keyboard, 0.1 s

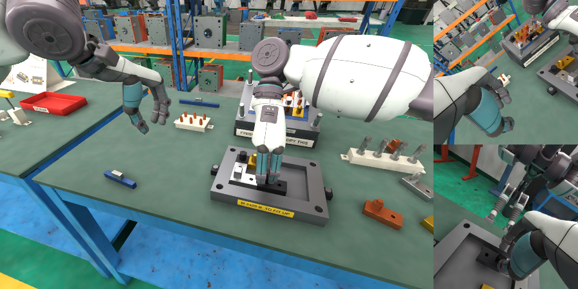R 123 346 345, 5 100 -3, -29 -2 -96, 21, tips 21 37 153, 34 78 155, 9 78 154. L -161 252 418, 1 100 0, -45 0 -89, 28, tips 21 -34 153, 34 -83 154, 9 -82 154. Base. Camera 424, 0 61 79, 100 0 0

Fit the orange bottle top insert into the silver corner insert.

R> d10 r11 s3 e5 j1 z12 L> x1
